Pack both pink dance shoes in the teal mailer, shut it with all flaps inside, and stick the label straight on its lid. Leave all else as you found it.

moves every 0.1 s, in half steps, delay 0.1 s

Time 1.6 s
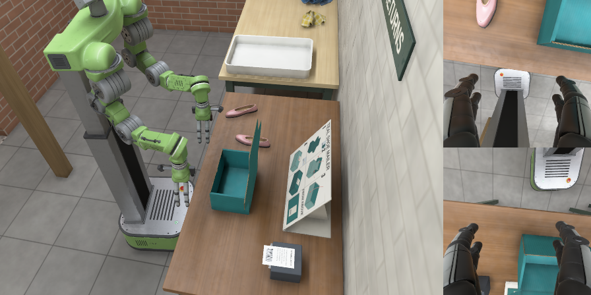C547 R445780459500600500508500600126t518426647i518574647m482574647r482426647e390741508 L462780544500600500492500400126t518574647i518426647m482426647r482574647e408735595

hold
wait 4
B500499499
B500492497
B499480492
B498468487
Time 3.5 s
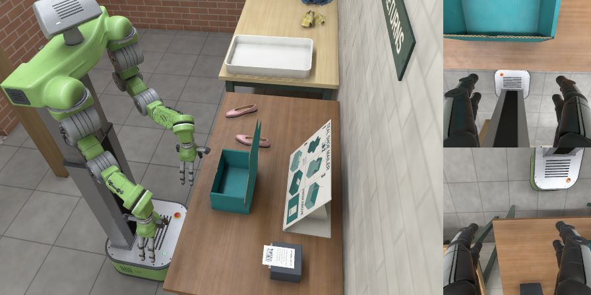C547 R421780403500600501521499598126t518426647i518574647m482574647r482426647e374741460 L450780484500600501479501402126t518574647i518426647m482426647r482574647e404735544

hold
hold
hold
hold
hold
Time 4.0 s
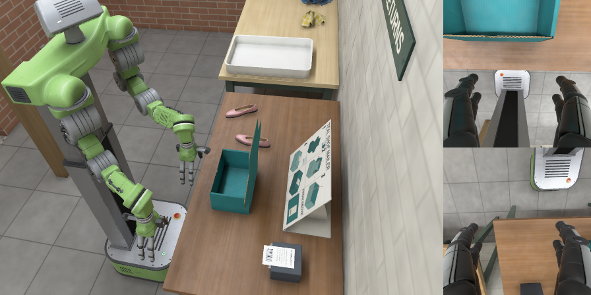C547 R421780404500600500521500598126t518426647i518574647m482574647r482426647e373741458 L450780485500600500479500402126t518574647i518426647m482426647r482574647e403735543

hold
R499498502
hold
hold
R515492503501494498500t500502500i500498500m500498500r500502500 L504496515500488500500t500498500i500502500m500502500r500498500
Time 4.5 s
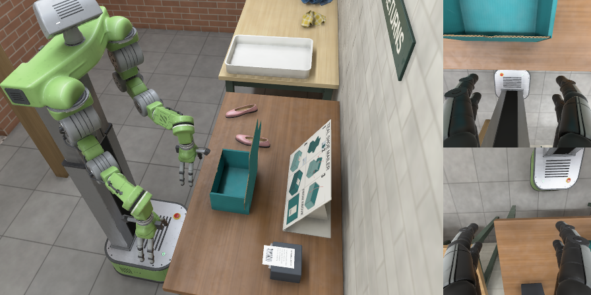C547 R421780403500600500521500598126t518426647i518574647m482574647r482426647e373741458 L450780484500600500479500402126t518574647i518426647m482426647r482574647e403735543

R529488503501488498500t500508500i500492500m500492500r500508500 L509494523500478500500t500492500i500508500m500508500r500492500e500510507
R537484503502486497500t500512500i500488500m500488500r500512500 L512492529500472500500t500488500i500512500m500512500r500488500e501510510
R537484503502486497500t500511500i500489500m500489500r500511500 L513492531500472500500t500489500i500511500m500511500r500489500e499506512
R538482504501486496500t500508499i500489499m500489499r500511499 L513490531500472500500t500491500i500511500m500511500r500489500e499500512
R542482506501484496500t500506500i500489500m500489500r500511500 L513492538500468500500t500494500i500510500m500510500r500490500e498502513
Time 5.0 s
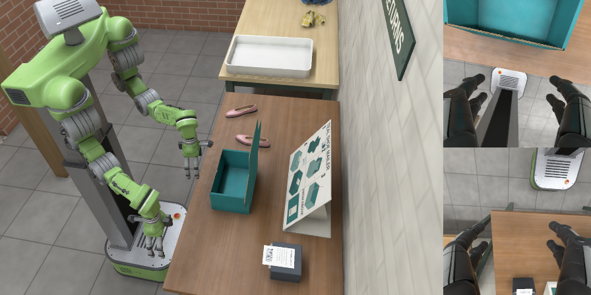C547 R429777403501600502511498599106t518439647i518561647m482561647r482439647e377739455 L453778490500600500499500400107t518561647i518439647m482439647r482561647e403737545

R560472507501474491500t500505500i500489500m500489500r500511500 L525494563500450500500t500496500i500504500m500504500r500496500
R583460510504464486500t500506500i500488500m500488500r500512500 L540500592500430500500t500495500i500504500m500504500r500496500
R589456511505458482500t500507500i500489500m500489500r500511500 L549502606502420501500t500502500i500506500m500506500r500494500
R585454514505456479500t500508500i500489500m500489500r500511500 L550502608502418501500t500493501i500520500m500520500r500480500
R579456515506456477500t500509500i500488500m500488500r500512500 L550502608503418499500t500499500i500501500m500501500r500499500
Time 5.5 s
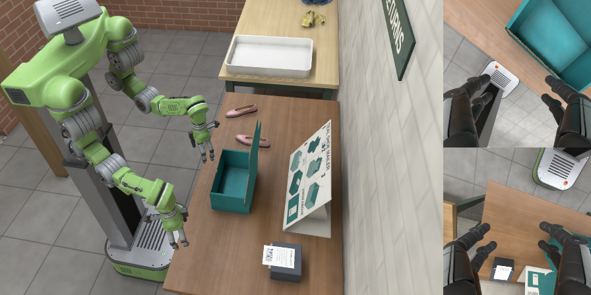C547 R448769405510599507482495598080t518448647i518544647m482544647r482456647e386735448 L462778510499600499552500415092t518556647i518448647m482448647r482552647e402739551

R575456517506458477500t500509500i500490500m500490500r500510500 L547502609503418499500t500492500i500505500m500505500r500495500
R573458518507458478500t500509500i500495500m500495500r500505500 L547502609503416499500t500501499i500490499m500490499r500510499
R570464518507458478500t500508500i500497500m500497500r500503500 L548502607503416499500
R568470521508458481500t500501500i500498500m500498500r500502500 L548502607503418499500e524502514
R567476526507458486500t500506499i500488498m500488498r500512498 L550502608502418501500i500497500m500497500r500503500e528492516
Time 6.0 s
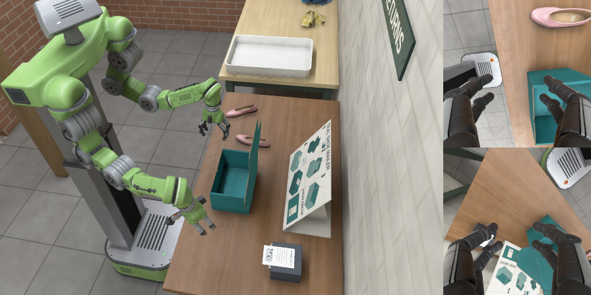C547 R468759409523595520445496584057t518461647i518534647m482534647r482466647e397729441 L475778538500600499596500474088t518553647i518449646m482449646r482551646e404741557

R563480528508458488500t500502500i500499500m500499500r500501500e527488489 L550502608501418498500e534490518
R563482528509458490500t500505500e553468478 L551502607501416498500
R560484529508456491500t500503501e558462479 L557508591503416499500
R560482529507456493500t500503500e558460481 L567512569503416499500e565500517
R559486530506458492500 L581524538503416499500
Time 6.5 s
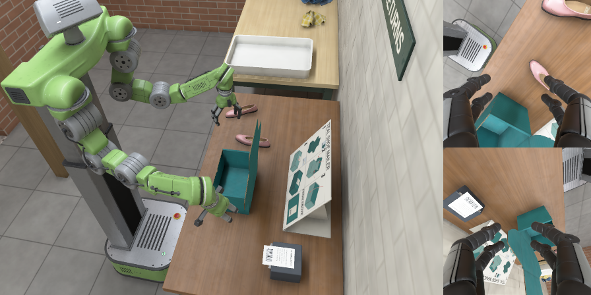C547 R485754417519591536417496556050t518466647i518532647m482532647r482468647e410721436 L489780563499600499588501547090t518553647i518447647m482447647r482553647e414741562

R559482530506458492500 L593530509501416498500
R556486531506458492500 L600536488501416498500
R553486529504462491500 L597534478502422497500
R531490518503476492500 L561522481501450496500
R508494506 L521506490
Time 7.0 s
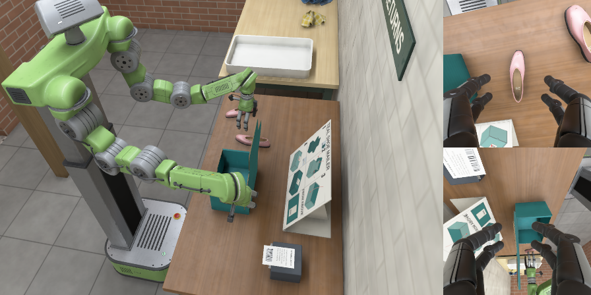C547 R501751425509588546403499522049t518467647i518533647m482533647r482467647e426710433 L513789564498600500535500594090t518553647i518447647m482447647r482553647e437743563

hold
L493494500499500497500
R494498501
hold
L506526499500502500500t500493500i500506500m500506500r500494500
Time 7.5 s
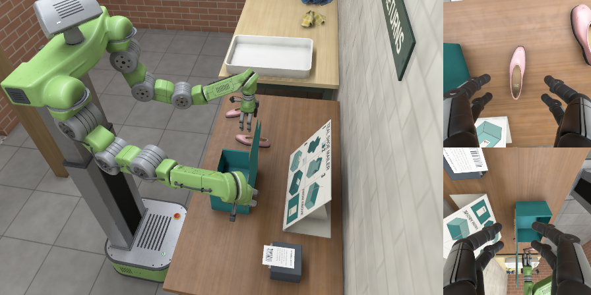C547 R500750425510588546402500521049t518467647i518533647m482533647r482467647e427709432 L514789563500600500532500595090t518553647i518447647m482447647r482553647e438743562

L509568497500506500500i500511500m500511500r500489500
L511594495500508500500i500511500r500489500
L509596497501508498500t500495500i500505500m500505500r500495500
L507586497499506497500t500501500i500503500m500503500r500497500
L501576498t500492499i500515498m500516498r500485498
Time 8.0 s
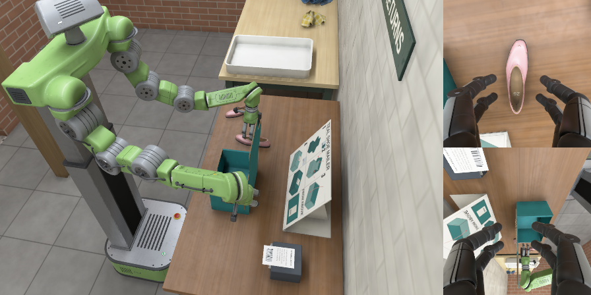C547 R501750425510588546402500521049t518467647i518533647m482533647r482467647e427709432 L517808562499600500537500593072t518545647i518457647m482457647r482543647e440748562

L497556501t500501500i500501500m500502500r500499500
L497526501t500499500i500500501m500500501r500500501
Lt500500501i500493501m500493501r500507501
Lt500498500r500503500
hold
